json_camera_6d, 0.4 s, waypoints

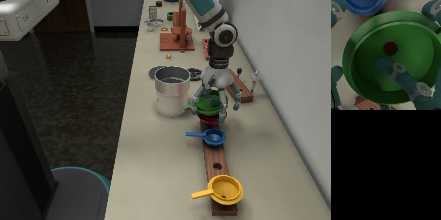R 162 -16 917, -1 82 58, -20 -57 80, 93, tips 0 -80 145, 71 -22 146, -4 -5 133, -46 62 146, -71 -23 146. Base. Camera 1413, 0 -80 -61
{"arm": {"position": [0.162, -0.016, 0.917], "rotation": [-0.980, 0.108, -0.165, -0.197, -0.567, 0.800], "gripper": 0.093, "thumb": [0.000, -0.080, 0.145], "index": [0.071, -0.022, 0.146], "middle": [-0.004, -0.005, 0.133], "ring": [-0.046, 0.062, 0.146], "little": [-0.071, -0.023, 0.146]}, "base": [0.000, 0.000, 0.000]}

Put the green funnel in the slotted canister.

{"arm": {"position": [0.162, -0.016, 0.917], "rotation": [-0.980, 0.108, -0.165, -0.197, -0.567, 0.800], "gripper": 0.102, "thumb": [0.000, -0.087, 0.146], "index": [0.078, -0.025, 0.147], "middle": [-0.004, -0.005, 0.133], "ring": [-0.049, 0.066, 0.147], "little": [-0.079, -0.026, 0.146]}, "base": [0.000, 0.000, 0.000]}
